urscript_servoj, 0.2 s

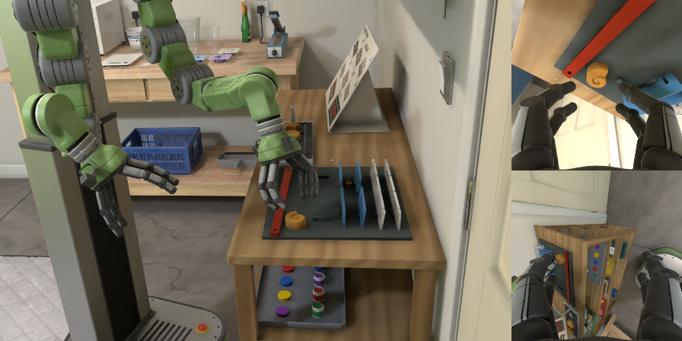R joints 56 -29 20 132 163 142 -117, 335 -314 128, 56 22 -80, -73 -32 -60, 126, tips 18 -74 147, 18 74 147, -18 74 147, -18 -74 147. L joints -32 8 39 59 150 97 61, 577 -107 76, 36 -22 -91, 52 86 0, 62, tips 19 39 147, 18 -39 146, -18 -39 146, -18 39 147. Torso joints 782. Base. Camera 947 -1101 640, -38 82 -42, 92 39 -6
servoj([0.9855, -0.5030, 0.3557, 2.3099, 2.8526, 2.4723, -2.0381]) # right
rq_move(0) # right
set_thumb([0.018, -0.074, 0.147]) # right
set_index([0.018, 0.074, 0.147]) # right
set_middle([-0.018, 0.074, 0.147]) # right
set_ring([-0.018, -0.074, 0.147]) # right
servoj([-0.5499, 0.1441, 0.6739, 1.0368, 2.6246, 1.6982, 1.0604]) # left
rq_move(129) # left
set_thumb([0.019, 0.039, 0.147]) # left
set_index([0.018, -0.039, 0.146]) # left
set_middle([-0.018, -0.039, 0.146]) # left
set_ring([-0.018, 0.039, 0.147]) # left
set_torso([0.782])
set_base([0.000, 0.000, 0.0000])

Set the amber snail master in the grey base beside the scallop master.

servoj([-0.5476, 0.1430, 0.6633, 1.0372, 2.6377, 1.6771, 1.0646]) # left
rq_move(130) # left
set_middle([-0.018, -0.039, 0.147]) # left
